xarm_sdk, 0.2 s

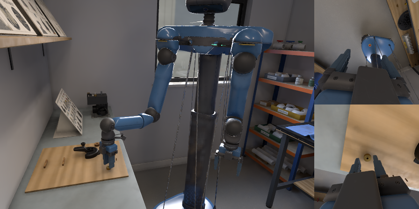R 490 -337 904, 0 0 -100, -26 -97 0, 39. L 299 234 954, 0 0 -100, 0 -100 0, 94. Base. Camera 1229 299 1541, -86 -42 -30, -45 89 4
right.set_servo_cartesian([490.3, -336.9, 904.2, 179.9, -0.1, -15.2])
right.set_gripper_position(356)
left.set_servo_cartesian([299.5, 234.3, 954.0, -179.9, -0.1, 0.2])
left.set_gripper_position(850)
base.move(0.0, 0.0, 0.0)

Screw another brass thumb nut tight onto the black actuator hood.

right.set_servo_cartesian([489.4, -337.9, 888.9, 179.9, -0.1, -14.7])
left.set_servo_cartesian([299.7, 233.9, 954.1, -179.9, -0.1, 0.2])
base.move(0.0, -0.1, 0.0)
